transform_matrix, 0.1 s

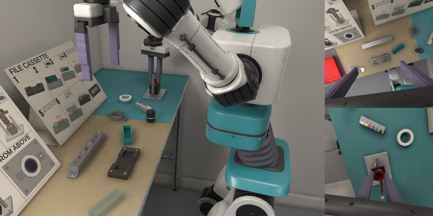R 463 -276 942, 0 0 -100, 98 -21 0, 30. L 399 267 1169, 0 0 -100, 0 -100 0, 128. Base. Camera 0 879 1404, 31 -84 -44, -94 -35 2
right matrix: 0.209 0.978 0.002 0.463 0.978 -0.209 -0.002 -0.276 -0.002 0.003 -1.000 0.942; gripper: 0.030
left matrix: 1.000 0.001 0.001 0.399 0.001 -1.000 0.000 0.267 0.001 0.000 -1.000 1.169; gripper: 0.128
base: 0.000 0.000 0.000

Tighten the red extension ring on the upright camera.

right matrix: 0.225 0.974 0.002 0.463 0.974 -0.225 -0.002 -0.276 -0.001 0.003 -1.000 0.942; gripper: 0.045
